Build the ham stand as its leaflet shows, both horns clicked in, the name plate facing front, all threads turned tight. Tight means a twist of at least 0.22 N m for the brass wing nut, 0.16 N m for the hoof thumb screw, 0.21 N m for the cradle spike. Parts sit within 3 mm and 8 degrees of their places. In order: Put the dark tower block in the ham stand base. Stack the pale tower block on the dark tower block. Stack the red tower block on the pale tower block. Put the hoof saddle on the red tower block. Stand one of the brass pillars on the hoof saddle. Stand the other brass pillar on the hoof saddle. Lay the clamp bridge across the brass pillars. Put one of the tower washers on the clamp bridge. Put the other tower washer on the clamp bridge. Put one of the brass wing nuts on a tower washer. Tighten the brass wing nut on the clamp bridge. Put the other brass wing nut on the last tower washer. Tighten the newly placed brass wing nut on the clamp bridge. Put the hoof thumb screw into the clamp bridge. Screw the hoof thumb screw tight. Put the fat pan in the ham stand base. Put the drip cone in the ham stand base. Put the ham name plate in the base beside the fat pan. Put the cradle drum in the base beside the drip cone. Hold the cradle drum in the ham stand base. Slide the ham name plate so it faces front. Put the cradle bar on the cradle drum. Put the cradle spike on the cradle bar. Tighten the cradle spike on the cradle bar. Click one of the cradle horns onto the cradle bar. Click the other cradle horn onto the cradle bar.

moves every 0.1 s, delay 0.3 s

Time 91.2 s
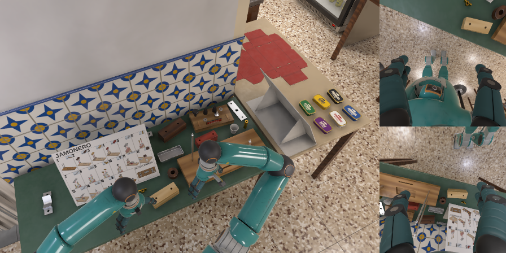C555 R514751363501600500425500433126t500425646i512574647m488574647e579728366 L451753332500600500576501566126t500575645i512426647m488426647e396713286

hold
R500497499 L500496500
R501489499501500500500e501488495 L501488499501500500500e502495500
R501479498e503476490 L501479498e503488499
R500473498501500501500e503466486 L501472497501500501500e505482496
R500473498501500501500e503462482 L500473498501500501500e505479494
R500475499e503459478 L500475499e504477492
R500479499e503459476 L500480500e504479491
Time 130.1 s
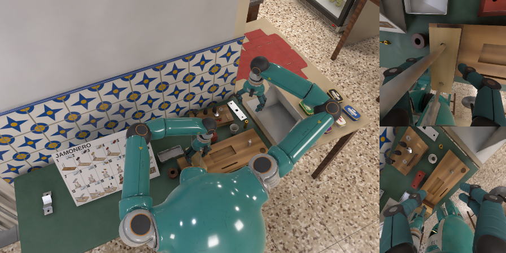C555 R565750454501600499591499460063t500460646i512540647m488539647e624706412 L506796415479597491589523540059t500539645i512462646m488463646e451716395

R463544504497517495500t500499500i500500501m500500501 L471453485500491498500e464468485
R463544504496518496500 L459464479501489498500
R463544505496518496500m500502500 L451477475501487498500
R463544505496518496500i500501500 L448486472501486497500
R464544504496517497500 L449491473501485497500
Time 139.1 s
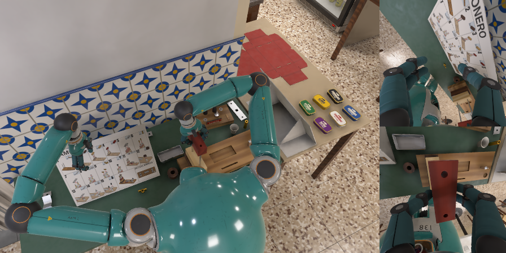C555 R505760415521597509588478541037t500473645i512527646m488527646e562698438 L397746388500600500516500599059t500539645i512462646m488463646e380699316

R500540501e493521505
R500536501
R500527501
R500517501t500519494i500485496m500485496
R499508501t500507498i500495499m500495499
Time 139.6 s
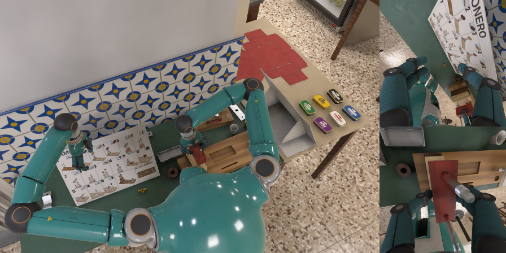C555 R505782415521597509588478542037t500473645i512527646m488527646e559709441 L397746388500600500516500599059t500539645i512462646m488463646e380698316

Rt500499500i500501500m500501500
Rt500498500i500502500m500502500
R500500501t500497500i500503500m500503500
Rt500496500i500504500m500504500
Rt500494500i500504500m500504500
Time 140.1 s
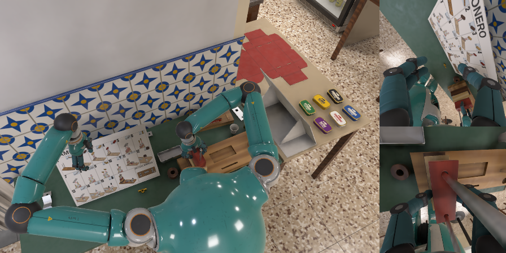C555 R505790415520598509588478541039t500473645i512529646m488529646e558714442 L397746388500600500516500599059t500539645i512462646m488463646e380699316

hold
hold
hold
hold
R500499500
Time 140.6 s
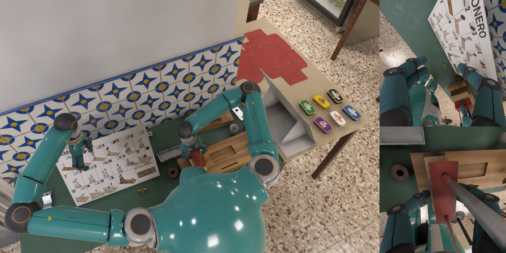C555 R505790415520598509588478541050t500466645i512533646m488533646e558714442 L397746388500600500516500599059t500539645i512462646m488463646e380699316

R500498500
hold
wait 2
R500488500 L491507498500503500500t500498500i500502500m500501500
R500474500 L480516496500506500500t500489498i500508499m500508499
R500459499 L468525493500510500500t500497500i500502500m500502500
